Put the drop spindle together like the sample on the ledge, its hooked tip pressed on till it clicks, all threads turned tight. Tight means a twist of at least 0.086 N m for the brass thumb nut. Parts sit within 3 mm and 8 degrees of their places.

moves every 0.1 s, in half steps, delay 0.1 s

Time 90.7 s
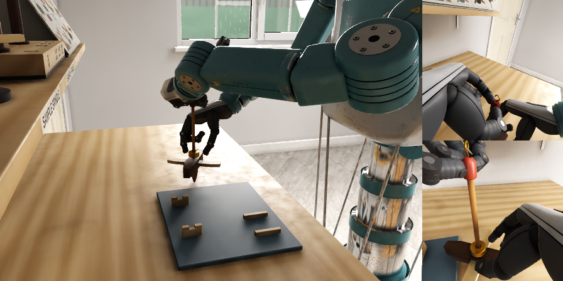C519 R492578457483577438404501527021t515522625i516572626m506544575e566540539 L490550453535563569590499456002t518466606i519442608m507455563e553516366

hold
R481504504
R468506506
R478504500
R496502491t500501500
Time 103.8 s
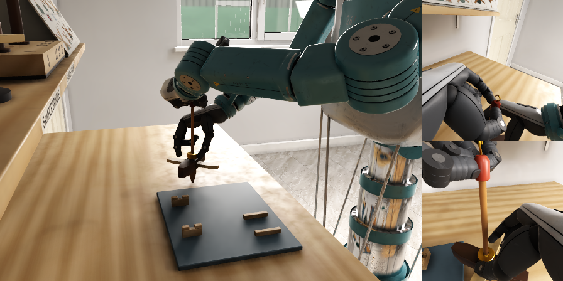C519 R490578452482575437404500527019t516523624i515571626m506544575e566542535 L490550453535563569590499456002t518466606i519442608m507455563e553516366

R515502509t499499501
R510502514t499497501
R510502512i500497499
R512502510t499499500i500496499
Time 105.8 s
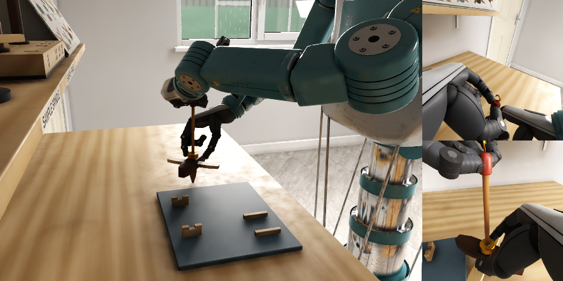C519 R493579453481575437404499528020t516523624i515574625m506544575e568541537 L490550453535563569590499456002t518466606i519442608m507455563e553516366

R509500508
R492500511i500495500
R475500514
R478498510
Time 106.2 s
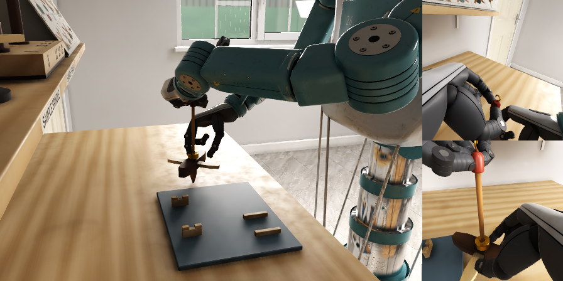C519 R493578456482575437404500527020t516522624i515571626m506544575e568541539 L490550453535563569590499456002t518466606i519442608m507455563e553516366

R489498504i500501500
hold
hold
hold
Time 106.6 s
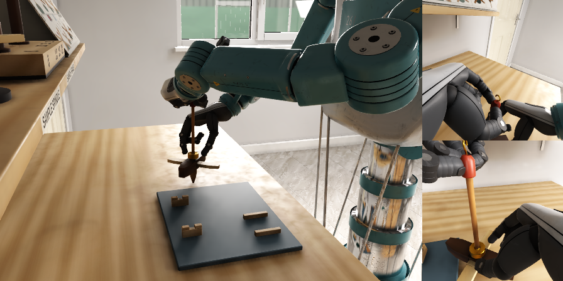C519 R491578456482575437404500527020t516522624i515571626m506544575e567540539 L490550453535563569590499456002t518466606i519442608m507455563e553516366

R483502503e484492501
R471502503500500498500
R480502498
R496502491
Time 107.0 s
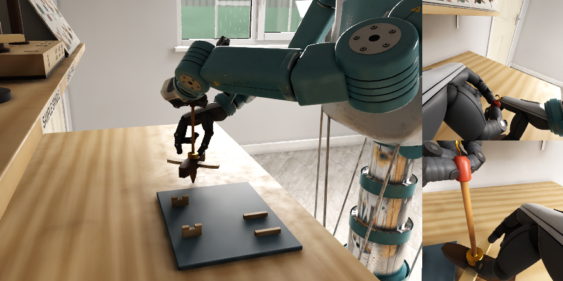C519 R487578457482576437404500527023t514519624i515571626m506544575e564539539 L490550453535563569590499456002t518466606i519442608m507455563e553516366

R501500486t501504500
R501500482
R497500481t502505500
R497500481t503506500
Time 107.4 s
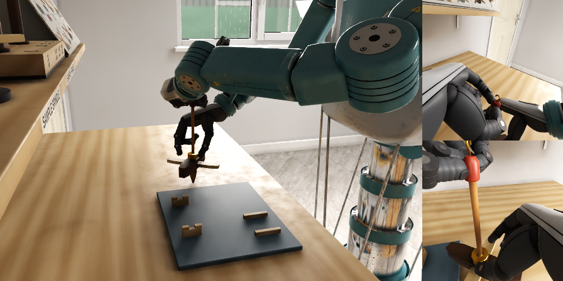C519 R488578454483576437404501527024t513519625i515571626m506544575e563540537 L490550453535563569590499456002t518466606i519442608m507455563e553516366

R514500482t503507500
R531500486t503507499
R529500495t501504499
R517500509t500499500
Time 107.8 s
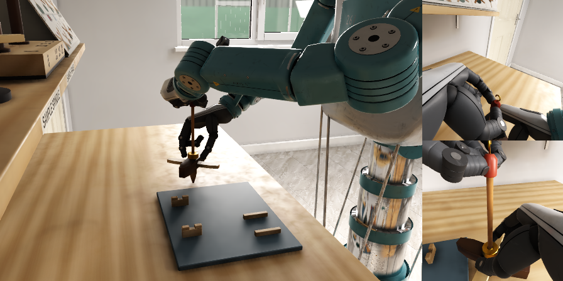C519 R492578451482576437404500527018t516526624i515574626m506544575e567541535 L490550453535563569590499456002t518466606i519442608m507455563e553516366

R510502514t499497500
R510502514i500496499
R512502510t499498500
R507500507i500495499
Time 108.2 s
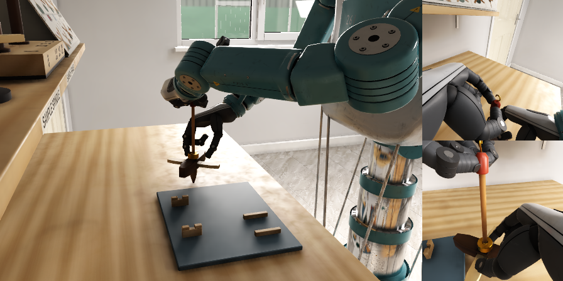C519 R494578454482576437404500528021t516523624i515574626m506544575e569541538 L490550453535563569590499456002t518466606i519442608m507455563e553516366

R475500512i500495499
R446502516i500495499e460486507
R455500510i500498500
R486500497i500501500
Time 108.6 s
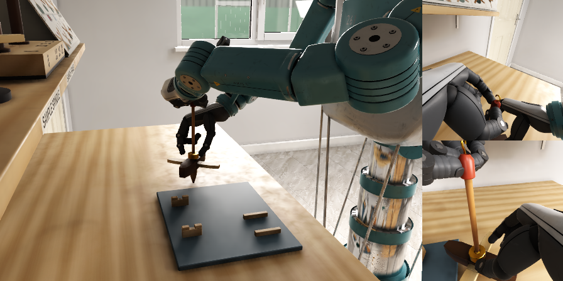C519 R488579456483575437404500527023t514519625i515570625m506544575e563539539 L490550453535563569590499456002t518466606i519442608m507455563e553516366

R500500488t501504500i500502501
R501500482
R496500481t502505500
R497500481t503506500
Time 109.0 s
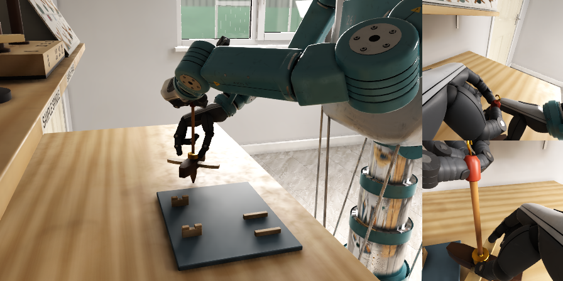C519 R488578454483576437404501527024t514518625i515572626m506544575e563540537 L490550453535563569590499456002t518466606i519442608m507455563e553516366

R515500485t503507499
R533500488t502507499
R529500497t501503499
R515500509t499499500
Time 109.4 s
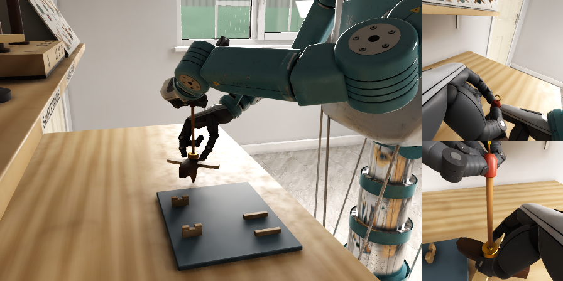C519 R492578451482576437404500527018t516525624i515573626m506544575e566541535 L490550453535563569590499456002t518466606i519442608m507455563e553516366

R508502514t499497500i500497499
R510502512i500496499
R512502510
R507500507i500495499
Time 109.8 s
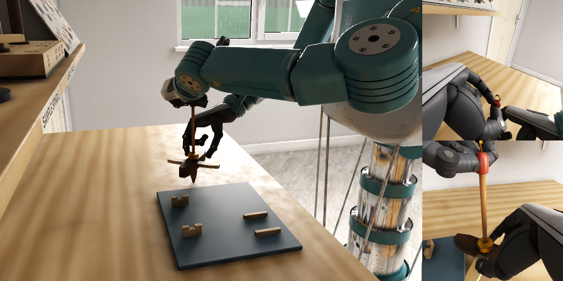C519 R494578454482576437404500528022t515522624i515574626m506544575e568541538 L490550453535563569590499456002t518466606i519442608m507455563e553516366

R475500512i500494499
R446500516
R455500510i500498500
R486500497i500501500
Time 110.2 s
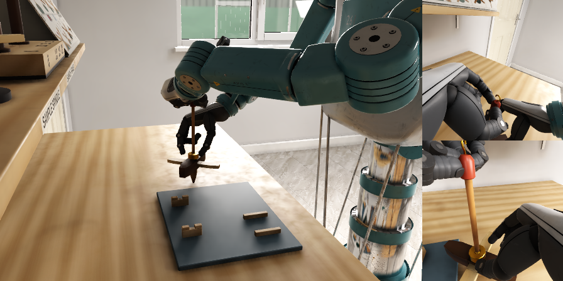C519 R488579456483575437404500527022t514519624i515569625m506544574e564539539 L490550453535563569590499456002t518466606i519442608m507455563e553516366

R500500488t501504500e493502493
R499500484i500502500
R496502481t502505500
R497500481t503506500
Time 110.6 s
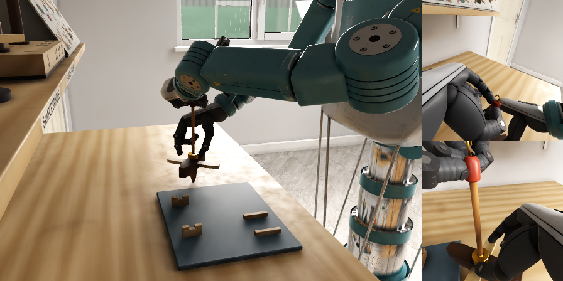C519 R488578454483576437404501527024t513518624i515571625m506544575e563540538 L490550453535563569590499456002t518466606i519442608m507455563e553516366

R516500483t503508500
R533500488t502508500
R529500497t501504500
R515500509t500499500
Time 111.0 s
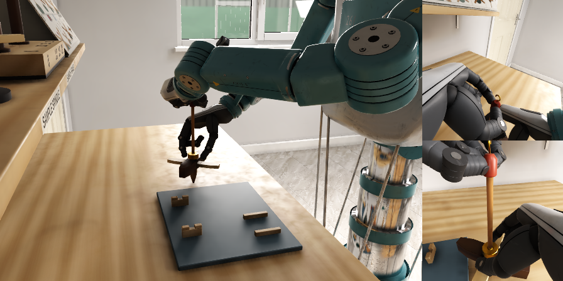C519 R493578451482576437404500527018t516526625i515574625m506544575e566542535 L490550453535563569590499456002t518466606i519442608m507455563e553516366

R510502514t499497500i500497500
R510502512t499497500
R512502510i500495500
R506500509
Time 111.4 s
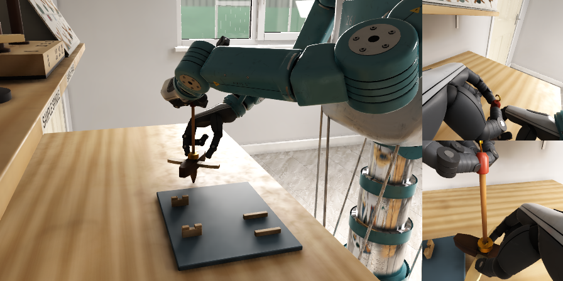C519 R495578454482576437404500528021t515523625i515575626m506544575e568541538 L490550453535563569590499456002t518466606i519442608m507455563e553516366

R475500514i500494500
R444502516i501494500e460486505
R456500508i500499500
R487500495i500501500
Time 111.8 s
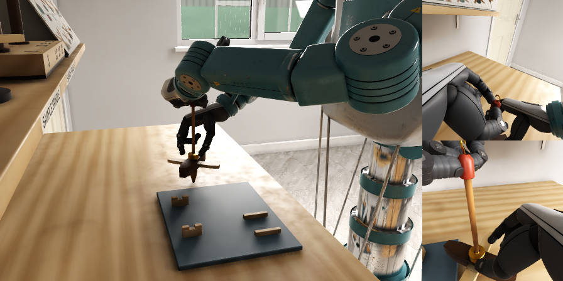C519 R488579456482575437404500527021t514520625i515569626m506544575e565540539 L490550453535563569590499456002t518466606i519442608m507455563e553516366

R500500488
R499500484t502505500i500502500
R496500481
R497500481t503506499
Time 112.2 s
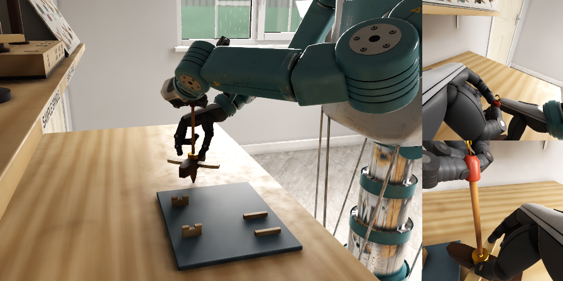C519 R488578454483576437404501527024t513518625i515571626m506544575e563540537 L490550453535563569590499456002t518466606i519442608m507455563e553516366

R515500485t503508499
R533500488
R529500497
R515500509t500499500
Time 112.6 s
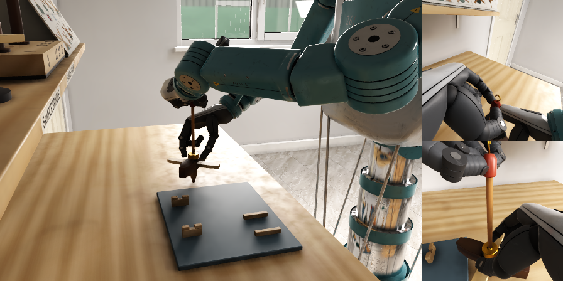C519 R493578451482576437404500527018t516525624i515574626m506544575e566542536 L490550453535563569590499456002t518466606i519442608m507455563e553516366

R508502514t499497500i500497499
R510502512
R512502510i499496499
R507500507i500495499
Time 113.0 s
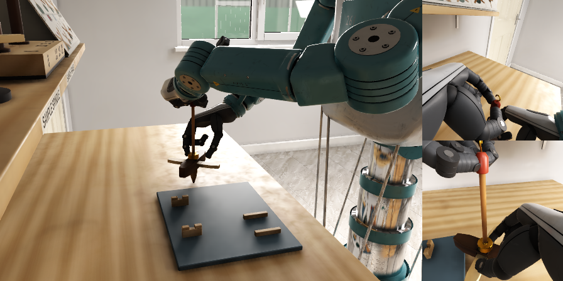C519 R494579454482576437404500528021t515523624i515574625m506544575e568541538 L490550453535563569590499456002t518466606i519442608m507455563e553516366

R475500512i500494499
R446500516e460484505
R455500510i500498500
R486500497i500501500
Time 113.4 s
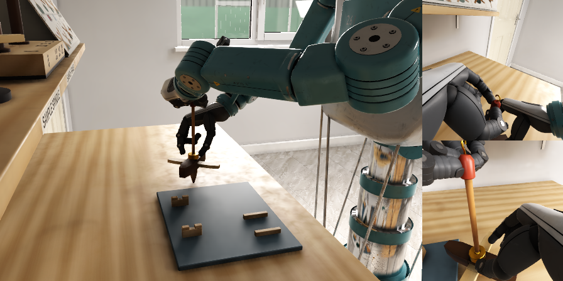C519 R488579456483575437404500527022t514519624i515569625m506544574e564539539 L490550453535563569590499456002t518466606i519442608m507455563e553516366

R500500488i500502501
R499500482t502505500
R496500481
R495500483t503506500
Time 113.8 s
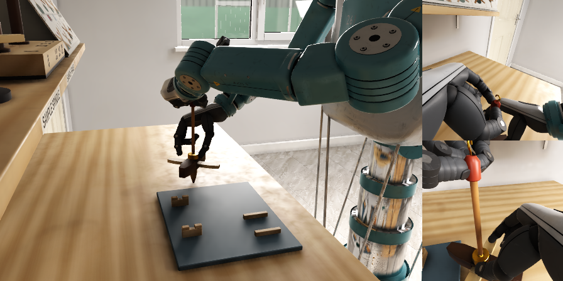C519 R488578454483576437404501527024t514518624i515572626m506544575e563540538 L490550453535563569590499456002t518466606i519442608m507455563e553516366

R504500489t503507500
R513498494t502508500
R513498496
Rt501504499
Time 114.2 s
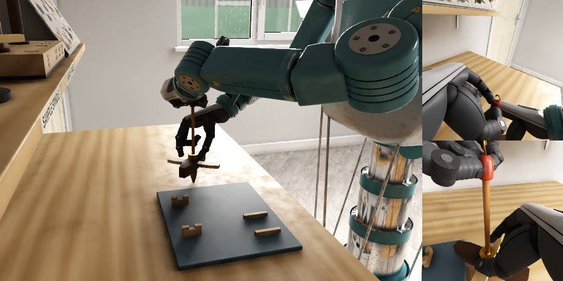C519 R490578452482576437404500527018t516525625i515572626m506544575e565541535 L490550453535563569590499456002t518466606i519442608m507455563e553516366

Rt499498500
hold
R502500500t499497500
R511502496
R517502495
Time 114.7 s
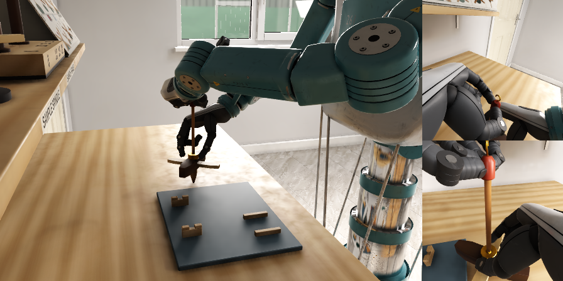C519 R490578452482575437404500527019t515524625i515572626m506544575e565541535 L490550453535563569590499456002t518466606i519442608m507455563e553516366

R514502501
R508502510
R508502514i500497499
R511502514
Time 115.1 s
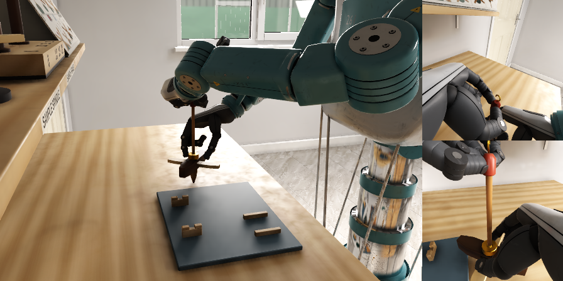C519 R493578452482576437404500527021t515523624i515574626m506544575e567541537 L490550453535563569590499456002t518466606i519442608m507455563e553516366

R512502510i500495499
R506500509
R475500514i500494499
R446500516e460486507
